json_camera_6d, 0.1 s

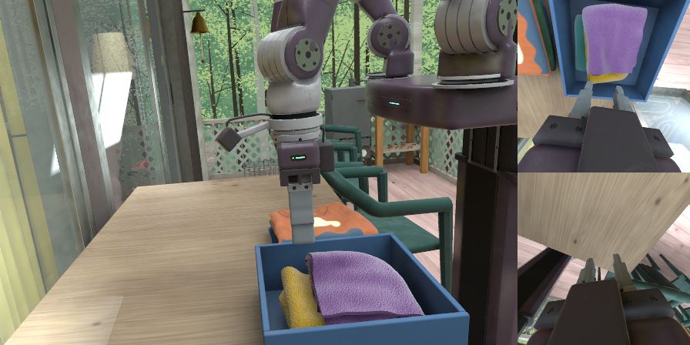R 74 -123 1178, 8 96 26, -64 -15 75, 35. L 59 74 543, 9 96 25, -4 25 -97, 40. Base. Camera 373, -8 -96 -26
{"right": {"position": [0.074, -0.123, 1.178], "rotation": [-0.762, 0.227, -0.606, -0.642, -0.145, 0.753], "gripper": 0.035}, "left": {"position": [0.059, 0.074, 0.543], "rotation": [0.995, -0.078, -0.063, -0.041, 0.253, -0.967], "gripper": 0.040}, "base": [0.000, 0.000, 0.000]}

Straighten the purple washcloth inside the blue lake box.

{"right": {"position": [0.074, -0.124, 1.178], "rotation": [-0.763, 0.227, -0.606, -0.642, -0.145, 0.753], "gripper": 0.035}, "left": {"position": [0.078, 0.075, 0.552], "rotation": [0.994, -0.101, -0.035, -0.012, 0.224, -0.975], "gripper": 0.045}, "base": [0.000, 0.000, 0.000]}
